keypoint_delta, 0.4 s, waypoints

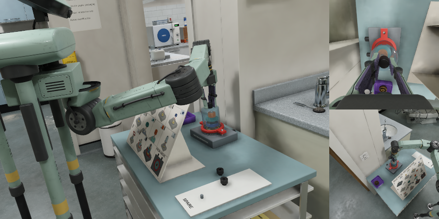R 155 375 1139, 6 100 3, -88 7 -46, 24. Base. Camera 547, -4 32 95, 99 12 0

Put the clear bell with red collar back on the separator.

R509501505479504489498498500 B500500500
